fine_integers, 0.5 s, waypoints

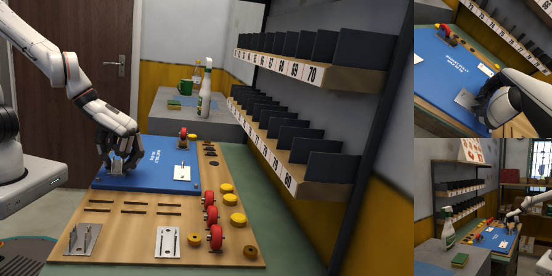R 487 15 58, 2 0 -100, 94 33 1, 29, tips 21 40 176, 33 89 178, 8 90 178, -15 61 79, -31 60 72. Base. Camera 888 -692 423, -20 93 -31, 96 24 12
48673,1527,5766,18040,25539,99,2851,2116,3966,17627,3335,8945,17782,845,8950,17765,-1466,6078,7930,-3129,5973,7197,0,0,0

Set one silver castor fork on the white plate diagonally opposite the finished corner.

49827,-273,10239,17884,25553,232,4434,2102,3348,17630,3328,9850,17778,848,9856,17757,-1461,5746,8871,-3044,5652,7933,-6,-8,0
